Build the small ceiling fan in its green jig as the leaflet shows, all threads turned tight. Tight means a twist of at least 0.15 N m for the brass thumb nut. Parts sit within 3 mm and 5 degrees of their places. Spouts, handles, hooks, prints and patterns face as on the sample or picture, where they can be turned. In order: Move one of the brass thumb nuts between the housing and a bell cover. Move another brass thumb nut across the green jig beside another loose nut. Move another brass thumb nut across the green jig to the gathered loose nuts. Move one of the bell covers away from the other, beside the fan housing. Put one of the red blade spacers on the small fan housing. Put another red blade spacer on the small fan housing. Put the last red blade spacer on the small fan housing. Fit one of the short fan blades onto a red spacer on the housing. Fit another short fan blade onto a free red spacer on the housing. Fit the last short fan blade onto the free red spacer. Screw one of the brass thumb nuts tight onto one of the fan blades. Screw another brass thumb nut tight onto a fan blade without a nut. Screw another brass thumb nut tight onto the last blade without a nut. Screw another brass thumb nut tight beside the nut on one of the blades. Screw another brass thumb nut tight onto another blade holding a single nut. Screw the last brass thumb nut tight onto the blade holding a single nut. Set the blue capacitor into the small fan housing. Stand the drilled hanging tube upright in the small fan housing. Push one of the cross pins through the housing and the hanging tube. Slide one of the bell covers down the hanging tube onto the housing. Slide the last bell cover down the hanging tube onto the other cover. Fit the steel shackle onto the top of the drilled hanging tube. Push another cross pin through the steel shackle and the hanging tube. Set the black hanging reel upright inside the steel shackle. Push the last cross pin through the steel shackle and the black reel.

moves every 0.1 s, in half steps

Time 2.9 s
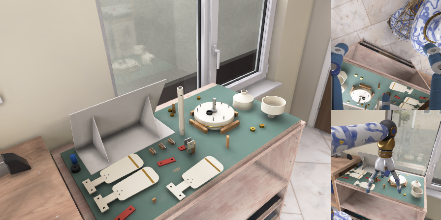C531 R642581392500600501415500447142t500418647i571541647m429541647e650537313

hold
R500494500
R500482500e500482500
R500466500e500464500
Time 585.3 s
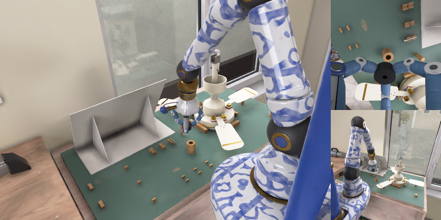C531 R511640448496599515517486598031t500475632i520510632m479511633e547518396

B500469500
B500477500
B500487500
hold
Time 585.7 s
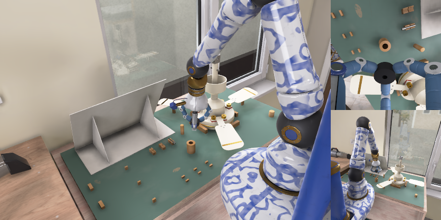C531 R517640453496599515517486598031t500475632i520510632m479511633e556518402

hold
hold
hold
hold
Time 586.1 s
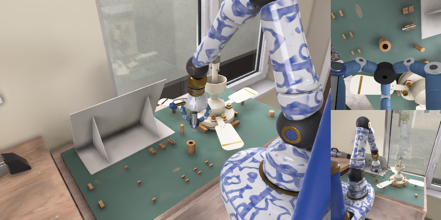C531 R517640453496599515517486598031t500475632i520510632m479511633e556518402

hold
R506488511505502504500
R515474523510504508500
R523460535516504513500
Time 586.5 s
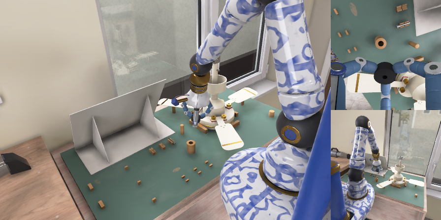C531 R518637455494598518519483597031t500475632i520510632m479511633e558517400

R526452543520506514500
R531442551523508518500
R535436559526508521500
R538432562528508522500
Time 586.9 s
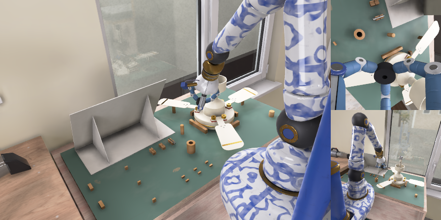C531 R526623468481591537528468591031t500475632i520510632m479511633e567514393

R539430565527508524500
R537432564527508524500m506495497
R537432564527508524500
R537436560525508523500t500505497m506494496
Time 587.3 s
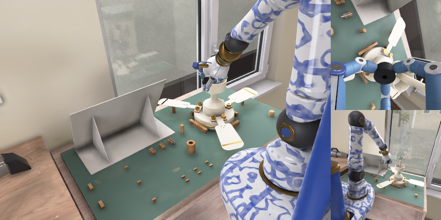C531 R532610480470579553538459583031t500475632i520510632m479511633e574512386

R534440556523506522500i496498498m505495496
R531440557525506523500m506495497
R533436563526506526500
R535436563526506526500i495497497m507495496
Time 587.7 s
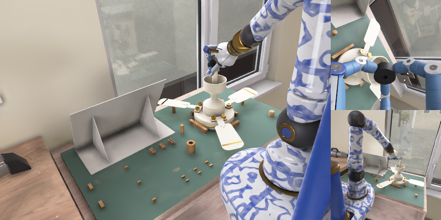C531 R541595495460561569551452572031t500475632i519511632m479511633e577512385

R533440563526506526500t500506497i494496497
R528452559525504525500m508494495
R523468552522504521500
R514484540519502518500
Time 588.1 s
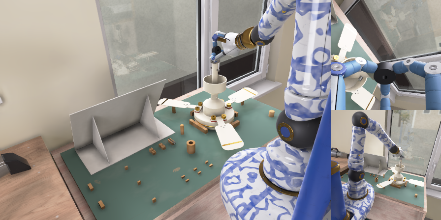C531 R546587506454543577560451563031t500475632i519510632m479511632e575513391

R508496529516502515500
R504506523511502511500
R500510517507502509500t500505498i497498498m506496497e479508532
R498510510e483506521
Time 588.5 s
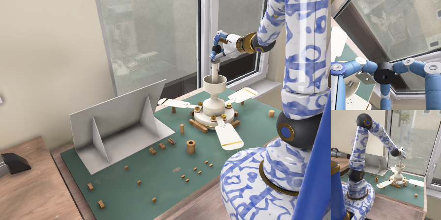C531 R547587511451532581565452558031t500475632i520511632m479511632e572514398

R497504503504500501500
R500500500502500501500i496497498
hold
hold
R499502502
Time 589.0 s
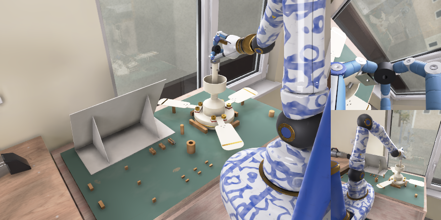C531 R547587511451531581565451558031t500475632i520510632m479511632e571515399

R499506502501498503500
R497508503
R497508503
R496504505
